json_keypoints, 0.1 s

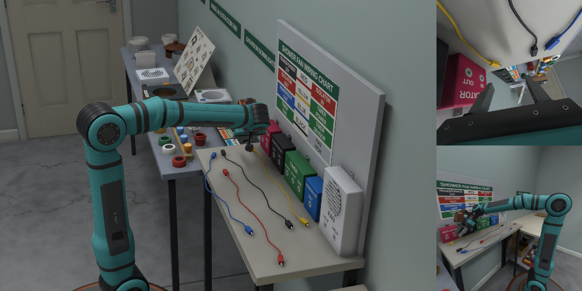R 542 357 90, -1 74 -67, -100 -1 0, 67. Camera 137 -1502 1019, 14 88 -46, 99 -16 0
{"arm": {"points": [543.7, 267.8, 170.4, 585.8, 357.8, 90.3, 498.8, 356.6, 90.4]}}

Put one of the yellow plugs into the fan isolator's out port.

{"arm": {"points": [569.7, 271.2, 152.9, 604.5, 364.2, 72.7, 518.0, 356.2, 72.9]}}
